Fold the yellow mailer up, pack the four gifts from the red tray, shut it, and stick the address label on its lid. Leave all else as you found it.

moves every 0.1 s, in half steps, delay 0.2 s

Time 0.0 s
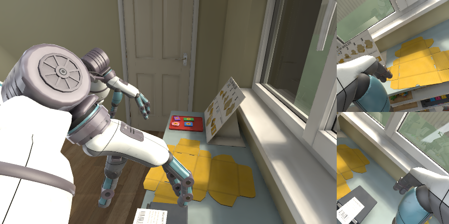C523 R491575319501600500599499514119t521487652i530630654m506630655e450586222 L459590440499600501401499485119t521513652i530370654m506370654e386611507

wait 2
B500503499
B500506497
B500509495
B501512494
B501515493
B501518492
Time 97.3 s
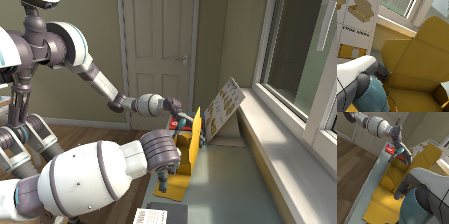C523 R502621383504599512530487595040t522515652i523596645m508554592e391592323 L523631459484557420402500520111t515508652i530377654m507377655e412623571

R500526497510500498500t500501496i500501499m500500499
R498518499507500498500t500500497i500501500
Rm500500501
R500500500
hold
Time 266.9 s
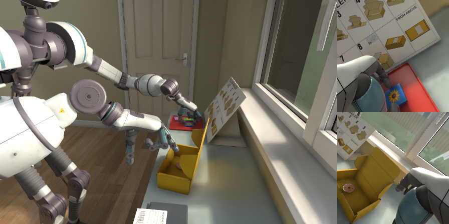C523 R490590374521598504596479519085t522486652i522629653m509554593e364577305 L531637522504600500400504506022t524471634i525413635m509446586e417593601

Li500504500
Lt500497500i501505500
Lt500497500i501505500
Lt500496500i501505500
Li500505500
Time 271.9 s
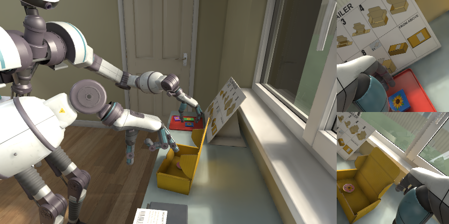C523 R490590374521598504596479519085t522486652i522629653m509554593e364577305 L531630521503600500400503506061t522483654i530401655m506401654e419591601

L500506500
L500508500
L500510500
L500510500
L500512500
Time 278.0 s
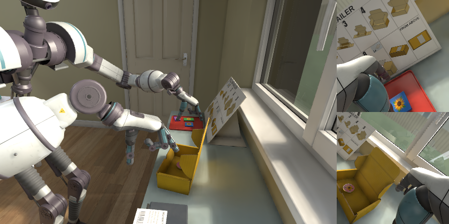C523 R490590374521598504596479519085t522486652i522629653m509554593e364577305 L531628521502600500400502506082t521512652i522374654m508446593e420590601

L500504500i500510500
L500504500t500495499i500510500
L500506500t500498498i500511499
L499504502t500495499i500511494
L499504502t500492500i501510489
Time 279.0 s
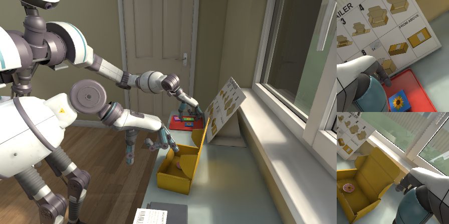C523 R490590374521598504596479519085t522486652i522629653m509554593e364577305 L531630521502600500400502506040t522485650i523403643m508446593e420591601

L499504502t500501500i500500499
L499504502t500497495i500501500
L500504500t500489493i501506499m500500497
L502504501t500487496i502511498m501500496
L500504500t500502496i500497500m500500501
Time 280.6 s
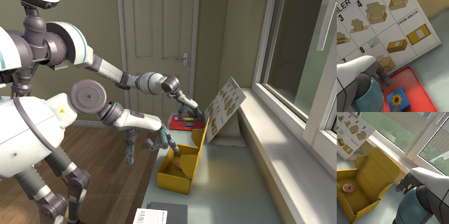C523 R490590374521598504596479519085t522486652i522629653m509554593e364577305 L531633522503600500400502506035t523480640i523404642m508446593e419592601

L502518501t501498497i500501497
L500514500t500498500i500502500
L499510502t500495499i500504499m500500497
L500508500t500500501i500501500m501500500
L502510501t500498500i500502499m500500499
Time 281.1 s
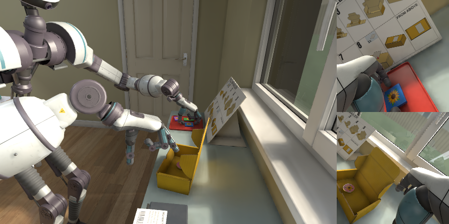C523 R490590374521598504596479519085t522486652i522629653m509554593e364577305 L531638522502600500400502504033t523479638i523405640m508446593e417594600

L502512501t501496500i501504499m500500496
L502514501t501501499i500499499m500500501
hold
Lt501503499i500496499
hold
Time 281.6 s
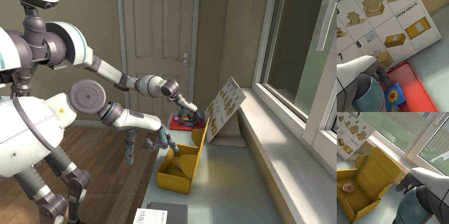C523 R490590374521598504596479519085t522486652i522629653m509554593e364577305 L531639522502600500400502504029t523477637i524408639m509446590e417594600

Li500497500
Li499497500
Lt501496498i501502497
Lt501494498i501505497
L500506500
Lt500501501i499500500
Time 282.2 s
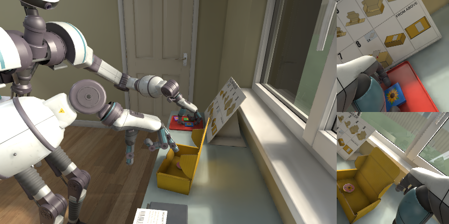C523 R490590374521598504596479519085t522486652i522629653m509554593e364577305 L531639522502600500400502504032t524478635i524406637m509446593e417594600

Lt500497500i500504499m500500499
Lt500491499i501509497m500500496
Lt501487498i502514496
Li502512497m500500496
L500498500t501486496i502514496m500500496
L500494500t501485495m500500496
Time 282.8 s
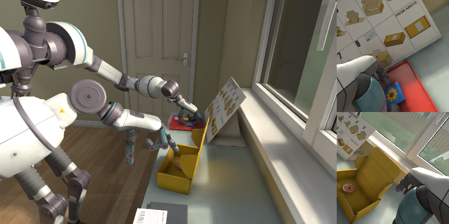C523 R490590374521598504596479519085t522486652i522629653m509554593e364577305 L531640522502600500400502504026t524474634i525410635m509446589e417594600

L500488500i502514495m500500496
L500482500m500500496
L500474500
L500466500m500500496
L500454500e512478510
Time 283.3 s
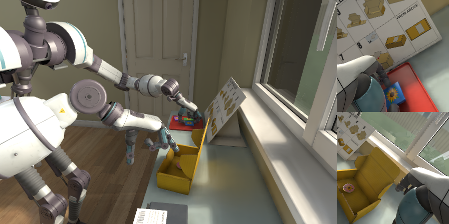C523 R490590374521598504596479519085t522486652i522629653m509554593e364577305 L531637522502600500400502504025t524474634i525410635m509446583e417594600

L500450500
L500464500m500498499
hold
hold
hold
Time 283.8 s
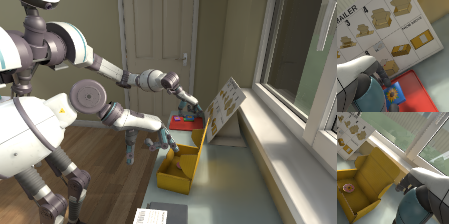C523 R490590374521598504596479519085t522486652i522629653m509554593e364577305 L531627522503600500400503504026t524474634i525410635m509445579e420589602

L493474468500512500500
L482450434500524500500
L477442411500530500500
L479458410502530501500
L478472407500530503500
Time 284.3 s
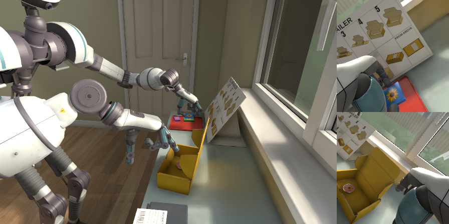C523 R490590375521598504596479519085t522486652i522629653m509554593e364577305 L529621514503600500401503515026t524474634i525410635m509444579e422589601

L480486405499530502500
L478492401499528502500
L476492400499528502500
L476492397499530502500
L479494397500530500500
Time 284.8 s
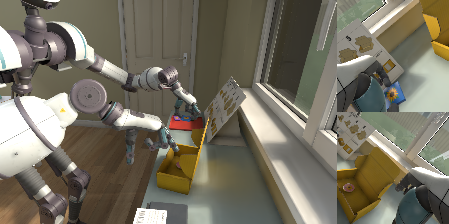C523 R491590375521598504596479519085t522486652i522629653m509554593e364577305 L523616490502600500408501539026t524474634i525410635m509444579e432593591

L477496396500530500500
L477498396499530502500
L476498397499530502500e539510437
L476498397499528502500e539508437
L472500399500528500500
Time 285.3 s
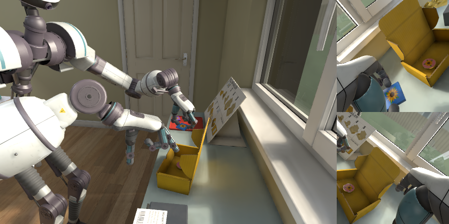C523 R490590374521598504596479519085t522486652i522629653m509554593e364577305 L518615463501600500422501562026t524474634i525410635m509444579e442598575

L472504399500530500500
L482508399499530502500
L496514401499530502500
L511530408499530502500
L521546418500528500500
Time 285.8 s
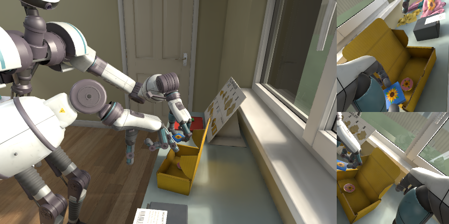C523 R490590374521598504596479519085t522486652i522629653m509554593e364577305 L512616437500600500440500580026t524474634i525410635m509444579e452600558

L523570444500528500500
L521580471498526499500
L515558491497518500500
hold
hold
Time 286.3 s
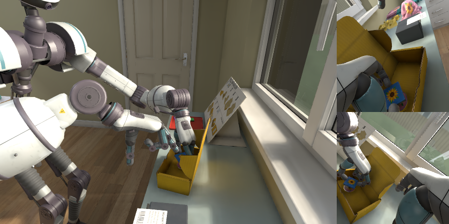C523 R491590374521598504596479519085t522486652i522629653m509554593e364577305 L517630422500600501462499592026t524474634i525410635m509444579e457602543

hold
hold
L500514500
L500526500
L499532502
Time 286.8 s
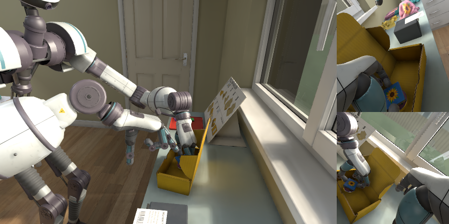C523 R490590374521598504596479519085t522486652i522629653m509554593e364577305 L517631422500600500463500593026t524474634i525410635m509444579e456603543

L500526500t501489496i501511497
L500518500t500496499i500504499
Lt500501500i500499500
hold
Lt500501500i500499500
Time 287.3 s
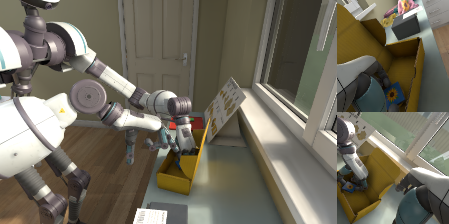C523 R490590374521598504596479519085t522486652i522629653m509554593e364577305 L517637422500600500463500593027t524474634i525410635m509444579e454605543

Lt500501500i500499500
Lt500503503i499497503
Lt499506507i499497506m500501504
Lt499506507i498497507m500502508
Lt500503504i499497505m500502509
Lt500501501i500498501m500501508
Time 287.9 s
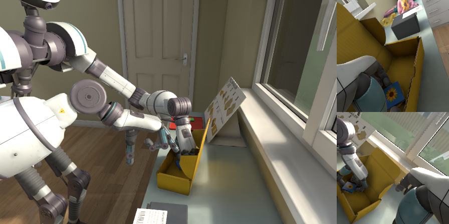C523 R490590374521598504596479519085t522486652i522629653m509554593e364577305 L517638422499600500463500593034t523479639i524405640m509444581e454605543

Lt500501501i500499500m500500506
Lt499500500
Lt498500500
Lt499500499m500500501
hold
hold
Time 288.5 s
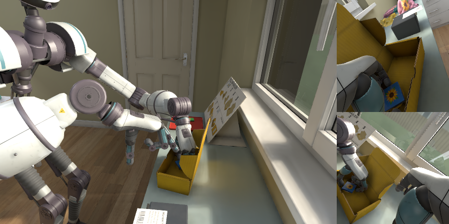C523 R490590374521598504596479519085t522486652i522629653m509554593e364577305 L517638422499600500463500593036t522481641i523403642m509446592e454605543

L500488500t501500500
L500472500
L502450501
L497436503t501498497i501502497
L484422516t501496495i501503497
L471422535t500495499i500505499m500500499
